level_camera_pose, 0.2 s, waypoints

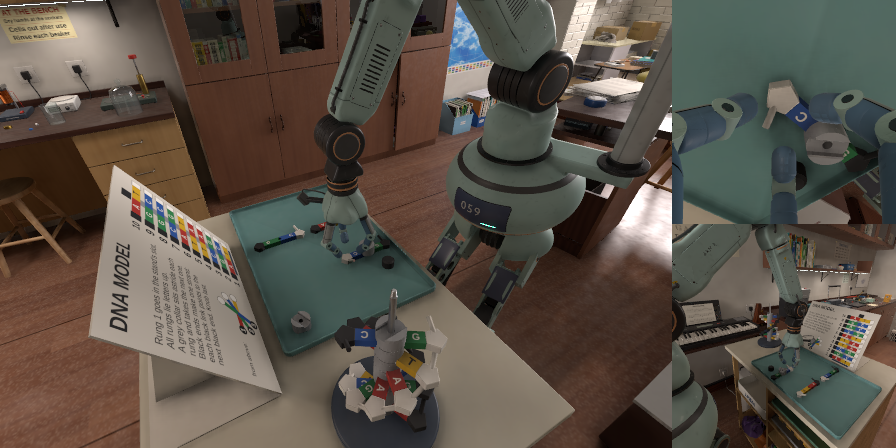R 3 470 548, 4 100 2, 75 -4 67, 39, tips 0 -28 146, 23 14 146, -24 14 146. Base. Camera 520, -3 60 80, 100 5 0
R501617387504600502575496567039t500500500i500500500m500500500 B500500500

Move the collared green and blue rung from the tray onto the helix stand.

R501618387503600502574496567039i500499500
